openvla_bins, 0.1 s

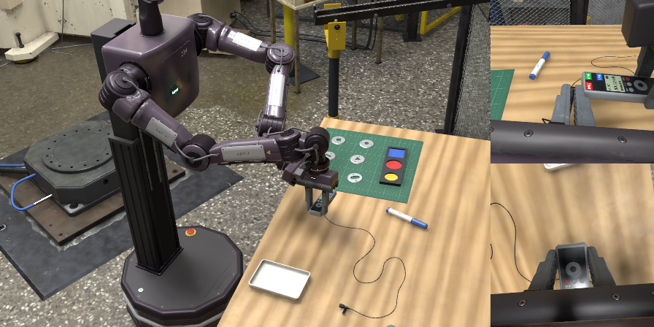R 208 128 1774, 5 91 41, -83 -19 52, 37. L 240 63 1855, 83 51 -22, -52 56 -64, 5. Camera 1296, -7 -80 -59

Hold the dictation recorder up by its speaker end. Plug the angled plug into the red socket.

128 128 128 128 128 128 0 128 128 128 129 128 126 46
